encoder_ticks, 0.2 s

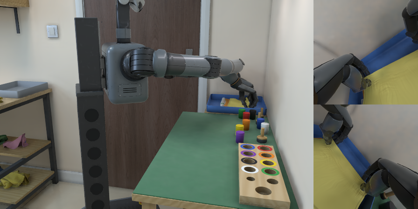R joints 83 16 -74 46 -136 67 -112, 726 33 799, 10 -10 -99, 97 -22 12, 8, tips 17 35 123, 25 60 125, 6 60 125, -14 59 121. L joints 62 27 -41 48 49 -48 4, 817 189 797, 13 2 -99, -94 33 -11, 11, tips 17 -34 123, 25 -61 125, 6 -62 125, -14 -61 121. Torso joints 530. Base. Camera -157 -1297 1220, 26 93 -26, 96 -27 -1
2997,2231,1205,2572,501,2815,771,8,17,35,123,25,60,125,6,60,125,-14,59,121,2749,2360,1584,2590,2611,1499,2097,11,17,-34,123,25,-61,125,6,-62,125,-14,-61,121,530,0,0,2048

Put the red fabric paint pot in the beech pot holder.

2997,2233,1204,2575,497,2812,775,23,17,25,123,26,68,125,6,67,125,-15,67,121,2750,2357,1582,2588,2606,1504,2100,24,17,-25,123,26,-68,125,6,-69,125,-15,-68,121,530,0,0,2048
